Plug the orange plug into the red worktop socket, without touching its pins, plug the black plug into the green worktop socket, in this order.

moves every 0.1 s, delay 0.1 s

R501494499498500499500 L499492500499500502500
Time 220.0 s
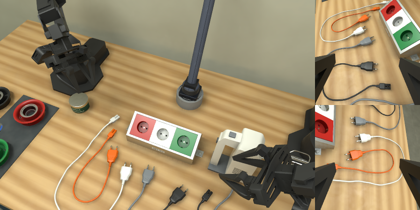C551 R448635378536575445459459418066 L535636318430558540562523575066

R500495497497495503500
R500498493495488509497
R501502489493476517500
R502504485492465524497
R503505482491457529500
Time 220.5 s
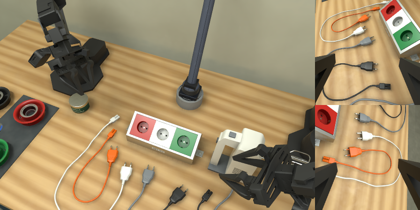C551 R448637377535578448480452415062 L535636318430558540562523575066

R504506481491452530500
R505507481490449529500
R505508480491448527497
R505509480491447525500
R505509479492446524500
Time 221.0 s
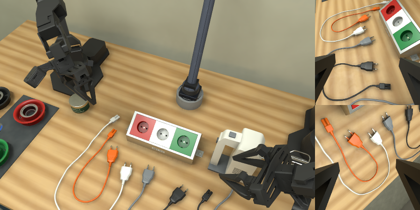C551 R450644371532588465566453441059 L535636318430558540562523575066

R506509479492444522500
R508509479493442520497
R510509480494441517500
R511510481494441515500
R511510481495441513500
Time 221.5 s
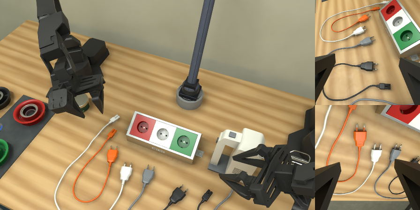C551 R453651365527594482596474508056 L535636318430558540562523575066

R512511481495440511497
R512511481496439509500
R512512481497439507500
R512512482498439504500
R512512484498439502500
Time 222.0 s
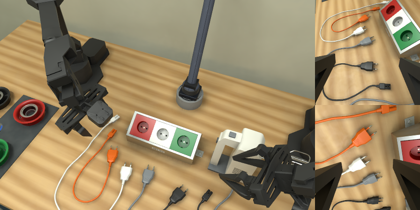C551 R456659358521598502551488585053 L535636318430558540562523575066

R511513485499439500500
R510513485500439498496
R510514485501439496500
R509514486502439493500
R509515487503439491500
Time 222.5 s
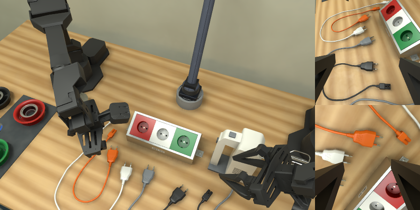C551 R459667353514597520467485593049 L535636318430558540562523575066

R508515489503440489497
R507517490504440487500
R507518491505441485500
R506518492505446485500
R505517495505455486500
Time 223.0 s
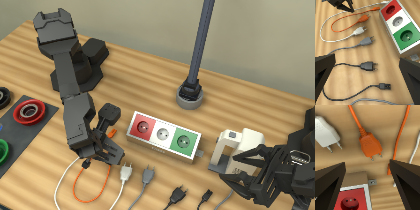C551 R460677350507592537407493535046 L535636318430558540562523575066

R504516498504469490500
R503516502502483494500
R503511503
R503505502499497499500
hold
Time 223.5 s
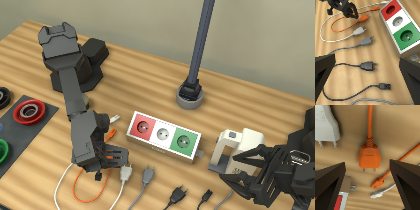C551 R460685350504590543400500510046 L535636318430558540562523575066

hold
R502497501499499499497
R502500505498501500500
R502505508497503501495
R502512510497504502500
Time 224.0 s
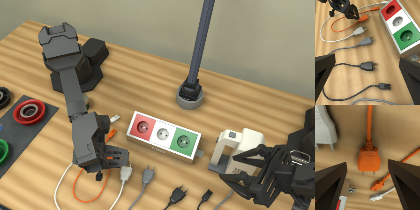C551 R460688352504590544401499511041 L535636318430558540562523575066

R502514510497504502500
R503511507498502501500
R503505503498500500500
R503499500
hold
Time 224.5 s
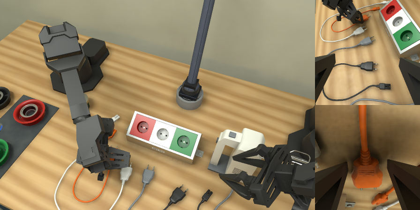C551 R460695355503590544401496514041 L535636318430558540562523575066

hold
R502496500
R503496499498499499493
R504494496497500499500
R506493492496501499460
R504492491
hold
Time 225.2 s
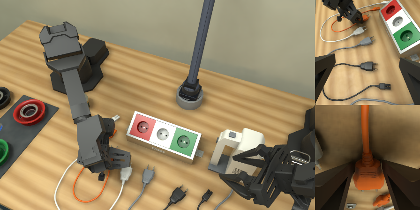C551 R460695354503590543401497514028 L535636318430558540562523575066

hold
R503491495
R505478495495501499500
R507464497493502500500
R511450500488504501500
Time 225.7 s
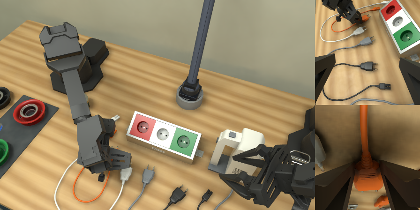C551 R460695354503591542401496515025 L535636318430558540562523575066

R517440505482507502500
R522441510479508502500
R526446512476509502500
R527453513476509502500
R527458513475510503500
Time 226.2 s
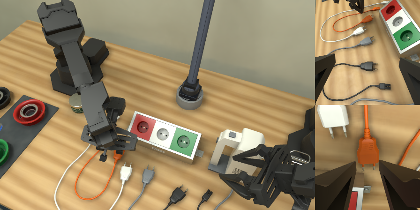C551 R466678356502598522404496527019 L535636318430558540562523575066

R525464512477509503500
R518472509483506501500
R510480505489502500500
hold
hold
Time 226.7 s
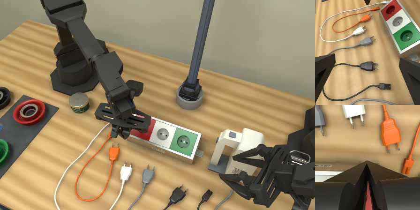C551 R474671360498600501407498537000 L535636318430558540562523575066

hold
R502491498498500498500
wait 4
R493495492505496498515
R484500485512492496529
R471509475523488494500
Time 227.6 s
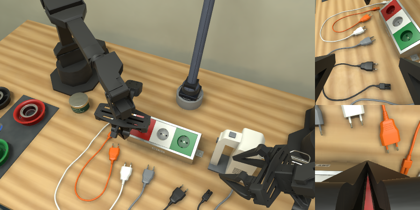C551 R473671360498600504406497533004 L535636318430558540562523575066

R463517469529486492535
R467523474528488492500
R478525483522491492500
R493522495513494495500
R502517503506495497500
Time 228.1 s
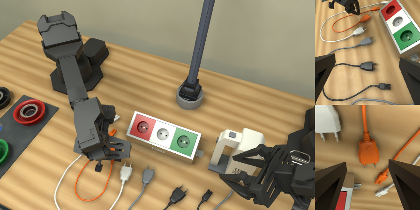C551 R461683353503591541401496515044 L535636318430558540562523575066

R505509504
hold
hold
R504497501
R504497501
R504500504499499498500
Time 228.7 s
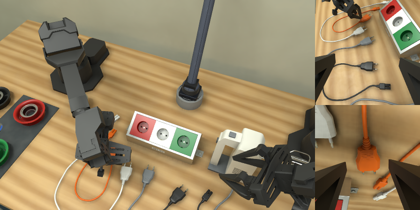C551 R461686353502591542401496513044 L535636318430558540562523575066

R504504507498498497497
R505512508499498498500
R505516507
R505513505499498499500
R504511504
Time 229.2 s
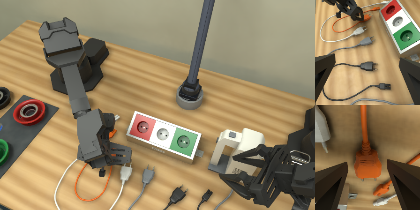C551 R461691355503590543401497513041 L535636318430558540562523575066

hold
R503501501
hold
hold
R501496496498500499492
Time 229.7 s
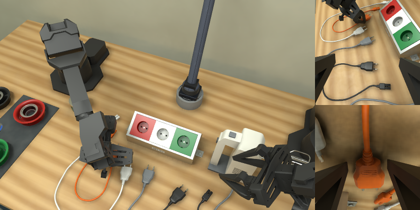C551 R461695356503590543401497512041 L535636318430558540562523575066

R499496491497500499460
hold
R499495491
hold
R499493492497501499500
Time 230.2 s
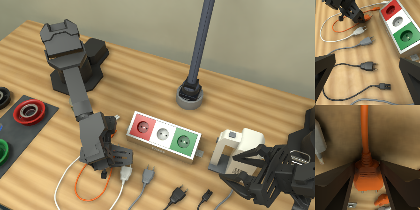C551 R461695356503591542401497512026 L535636318430558540562523575066

R501485493496501499500
R504474494494501499500
R509459498490504500500
R514443502485507501500
R520438507480509502500
R525441509476510503500
R526448509474511503500
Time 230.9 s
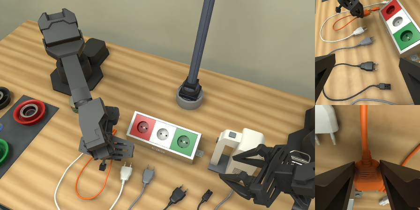C551 R464685356503594533402496520026 L535636318430558540562523575066

R527454510474511502500
R526459510474511502500
R526464511475511502500
R525470513476509502500
R523477514479507501500
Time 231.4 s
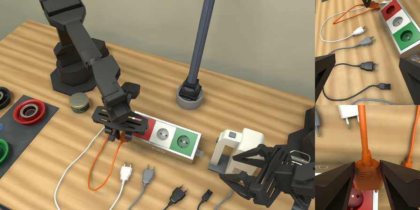C551 R474671361498600499408499539026 L535636318430558540562523575066

R519485514484505500500
R514491513488503499500
R509493508
R505491504
hold
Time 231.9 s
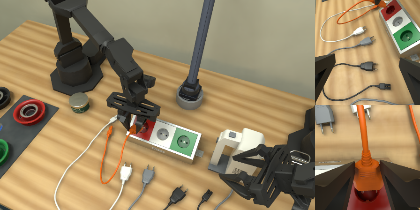C551 R480670366495599484410503544026 L535636318430558540562523575066

hold
hold
hold
R502487500
R502489500
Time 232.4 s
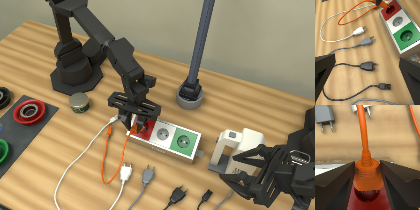C551 R480670366495599484410503544025 L535636318430558540562523575066

R505497503498501499500
R508506506499502501500
R510506509499501500500
R510505511
R508499511
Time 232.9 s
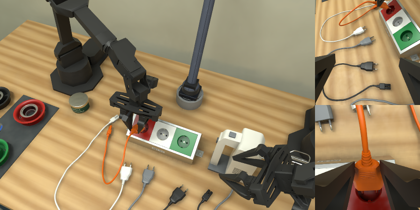C551 R482673368494598483411502546025 L535636318430558540562523575066

R506494510
R507486508498500498500
R509478507497500497500
R510474507
R510473508
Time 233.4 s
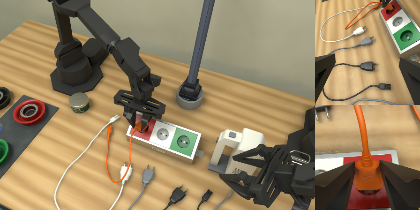C551 R483673371493599484411501546025 L535636318430558540562523575066

R509477511
R507481511498500497500
R504487501
R501493489
R499496484
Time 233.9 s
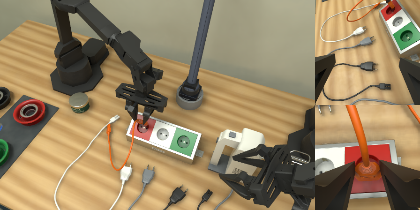C551 R485670374493598484411502546025 L535636318430558540562523575066

R498498483498500498500
R499501489498500499500
R501502497499500500500
R502501501
hold
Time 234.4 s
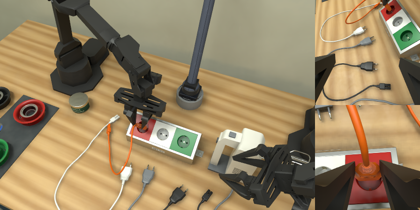C551 R484672371493598484411502546025 L535636318430558540562523575066

hold
hold
hold
R503494502498498498500
R505493504497497498500
R505497505498497498500
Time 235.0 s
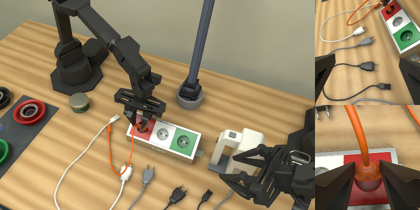C551 R483673371493599484411501546025 L535636318430558540562523575066

R505500505499498499500
R504500504
R504500503
hold
R503499503
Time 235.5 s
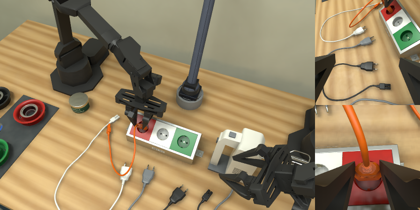C551 R484675373493598484410501544025 L535636318430558540562523575066

hold
hold
hold
hold
R507500508500499499500
R510504514501498500500
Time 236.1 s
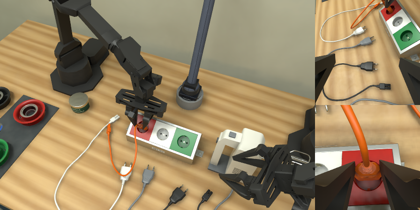C551 R484675373493598484410501544025 L535636318430558540562523575066

R513511522503496500500
R516518530505495501500
R517522535506494502500
R517524539507494503500
R517523540
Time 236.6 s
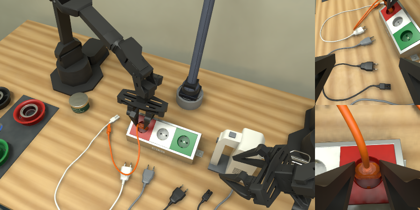C551 R485678375493598484410501544025 L535636318430558540562523575066

R516518536507494502500
R512510525505496500500
R507499511502498499500
R501490499498501497500
R497483489496502496500
R498485492497502496500
R501488497498501497500
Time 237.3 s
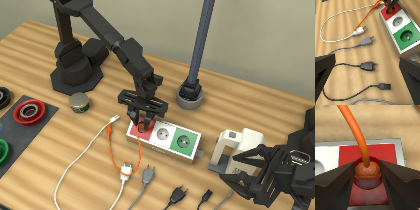C551 R485678374493598483410501544025 L535636318430558540562523575066

R502489498
hold
hold
R502489499498500498513
hold
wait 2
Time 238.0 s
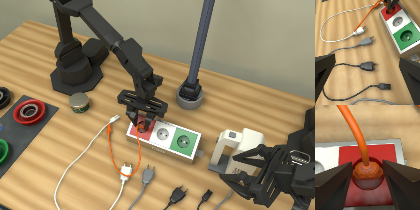C551 R485678374493598484410501544038 L535636318430558540562523575066

R504484499497499497500 L497494500495503503500
R506475499497499496500 L494497499487509505500
R508464500 L490501499476519507497
R508454500496498496500 L485505500466530510500
R503446499493495495504 L481507501460539512500
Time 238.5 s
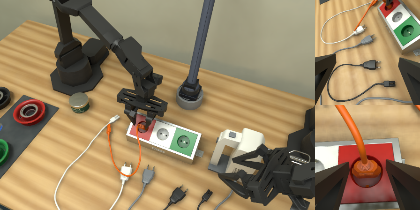C551 R485675375493598484410501544038 L534637318432562540569536563063

R493442498488489494500 L479509501458544512500
R480437495484484492506 L479509500459546512497
R466435495481480491500 L479509500460547512500
R452437494481481491500 L480509500462549513500
R443442493482483491500 L480509500464550513500
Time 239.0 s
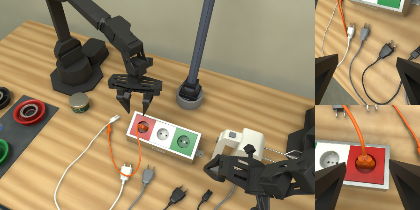C551 R479655375504595470404512525045 L527644318447575540576563485060

R441449495484485492504 L480510501466552512497
R443456496486487493500 L480510501468553512500
R450464498488490494500 L480511502470554512500
R461472498491493495500 L480511502472555511500
R473480499493496496500 L480511501474556511496
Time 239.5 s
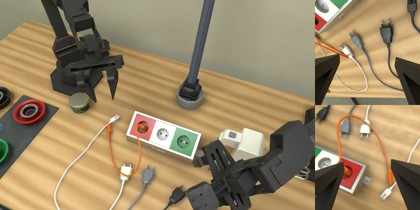C551 R458639373519587455402522501049 L521651319463585538527548417057

L481512501477558510500
L481512501479559510500
R498493500 L482513501481559510500
L482513502483559509497
L483514502486560509500
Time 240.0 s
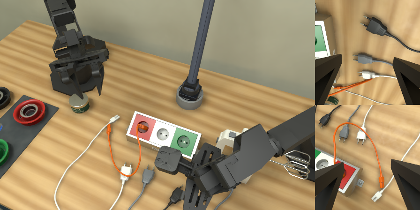C551 R453637373522586453403524498049 L515659319480592534455523414053

L484515501488561508500
L485516500490561507500
L485516500493561507497
L485516500495561506500
L486517501497561505500
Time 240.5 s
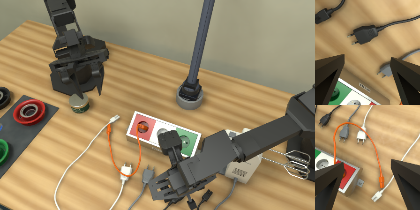C551 R453637373522586453403524498049 L509669320501596529401505486047

L488518501499561505500
L490519501501557504497
L493518500502548503500
L496514500502534502500
L499507501501519502500
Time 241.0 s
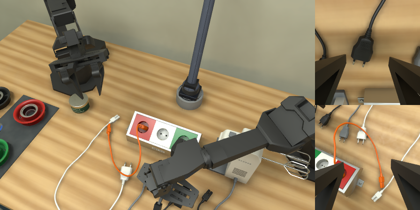C551 R453637373522586453403524498049 L507679320517596523418501557044

L499500501500509503500
L499496501
hold
hold
hold
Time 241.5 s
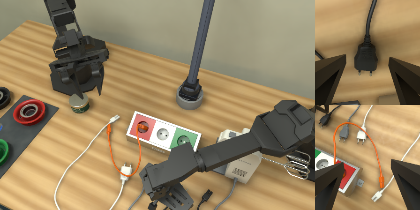C551 R453637373522586453403524498049 L507684320521595522428500570044

L501499501502500501500
L505511501504499500497
L506519501506499499500
L507521500505499499500
L505516499
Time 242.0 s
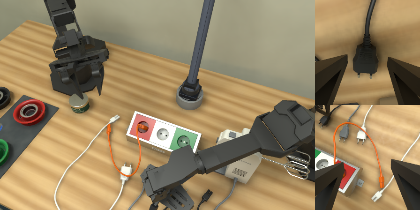C551 R453637373522586453403524498049 L509689321523594526428498570041

L502510499
hold
L499500499500500502497
L499497499500500502497
L499496498
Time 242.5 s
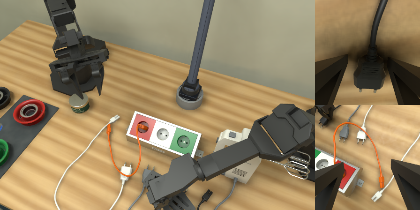C551 R453637373522586453403524498049 L510694321523593528428498569038

hold
hold
L495495501499501502495
L492493504499501503462
L492493504
hold
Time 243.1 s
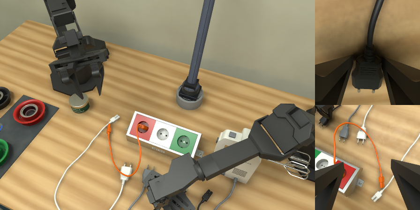C551 R453637373522586453403524498049 L509694321523593528428497569026

L493493503
L493491502499501503500
L494483501498500503500
L495472502497499504500
L497458508494496505500
